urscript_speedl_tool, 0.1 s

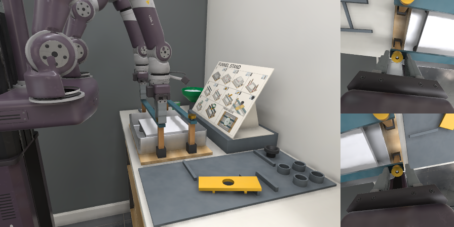R -36 241 732, 0 100 0, 25 0 -97, 43. L -139 241 1088, 0 100 0, 23 0 -97, 43. Base. Camera 406, 0 30 96, 100 1 0

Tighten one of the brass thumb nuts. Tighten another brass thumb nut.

speedl(in_tool([0.000, 0.000, 0.000, 0.00, -0.02, -0.05]), a=5) # right
rq_move(246) # right
speedl(in_tool([0.000, 0.000, 0.000, 0.00, -0.01, -0.04]), a=5) # left
rq_move(247) # left
set_base([0.000, 0.000, 0.00])
